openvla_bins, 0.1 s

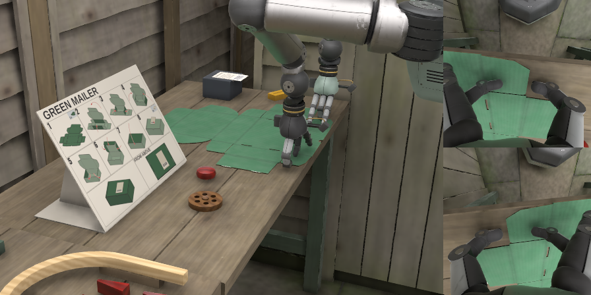R 338 -96 2004, -4 95 31, -38 28 -88, 45, tips 0 -32 129, 23 103 129, 0 30 131, -23 103 129. L 197 37 1694, 2 89 46, -38 43 -82, 45, tips 0 32 129, 23 -102 129, 0 -31 130, -23 -102 129. Base. Camera 702, 1 -92 -39

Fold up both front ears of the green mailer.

127 130 127 128 128 128 91 128 128 128 128 128 128 128 128 128 128 128 128 129 129 130 128 128 128 91 128 128 128 128 128 128 128 128 128 128 128 128 128 128 128
